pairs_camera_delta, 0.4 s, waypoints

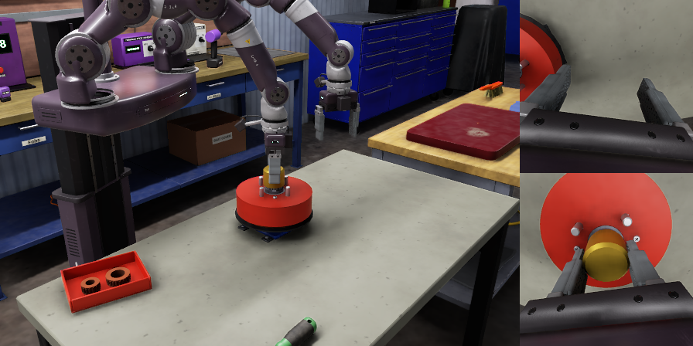R 37 3 1298, 0 92 39, -2 -39 92, 55. L 218 -113 1392, 1 92 39, 95 -13 29, 94. Base. Camera 668, -1 -92 -40

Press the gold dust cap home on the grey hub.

R: position x=+0 y=+21 z=+9 rotation rx=+0.0 ry=+0.1 rz=-0.2 grip=-10 | L: position x=+0 y=+0 z=+0 | base forward=+0 left=+0 turn_left=+0.0
